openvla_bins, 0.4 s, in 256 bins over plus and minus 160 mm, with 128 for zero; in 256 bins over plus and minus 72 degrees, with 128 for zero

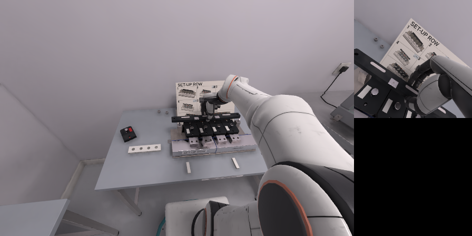R 174 -12 719, 0 72 69, -11 -69 72, 32, tips 22 42 176, 34 94 178, 10 96 179, -14 61 80, -31 59 72. Base. Head -6 42. Camera 1457, 0 -74 -67

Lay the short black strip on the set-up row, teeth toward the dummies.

150 128 137 129 128 128 33 128 127 129 128 128 128 127 127 128 128 128 128 128 128 128 128 128 128 128 128
